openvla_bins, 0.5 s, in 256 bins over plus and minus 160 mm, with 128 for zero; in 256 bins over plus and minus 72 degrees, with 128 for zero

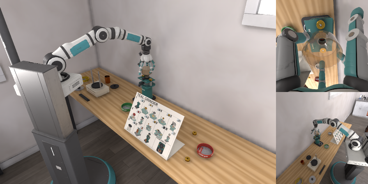R 76 -194 1678, 5 86 51, 92 16 -35, 87, tips 0 -51 146, 97 -32 142, 31 42 146, -30 42 146, -89 -29 145. Base. Camera 983, -4 -86 -51

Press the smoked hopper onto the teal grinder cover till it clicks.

127 138 133 128 128 128 116 128 128 128 128 128 128 128 128 128 128 128 128 128 128 128 128 128 128
